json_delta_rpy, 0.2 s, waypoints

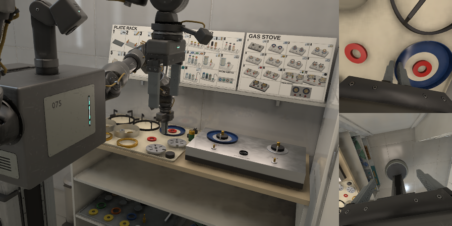R 450 -76 479, 0 0 -100, 0 -100 0, 110. L 116 807 27, 1 0 -100, 30 96 0, 12. Base. Camera 669 -642 631, -33 90 -30, 93 36 5

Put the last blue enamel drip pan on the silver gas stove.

{"left": {"position": {"x": 0.0, "y": 0.0, "z": -8.0}}}
